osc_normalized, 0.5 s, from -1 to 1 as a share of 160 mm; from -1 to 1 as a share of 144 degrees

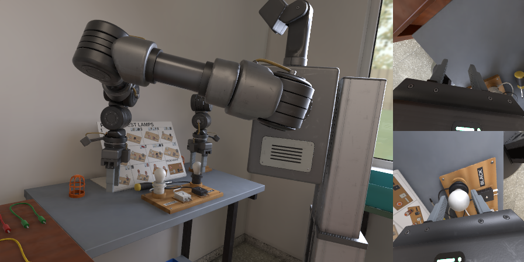R 391 -255 100, 0 0 -100, -87 50 0, 57. L 531 159 116, 0 0 -100, 35 -94 0, 50. Base. Camera 62 834 403, 30 -95 -12, -95 -31 9

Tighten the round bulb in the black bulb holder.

[-0.003, 0.000, -0.001, 0.001, 0.001, 0.277, -0.04, 0.000, 0.000, 0.000, 0.000, 0.000, 0.000, 0.09, 0.000, 0.000, 0.000]
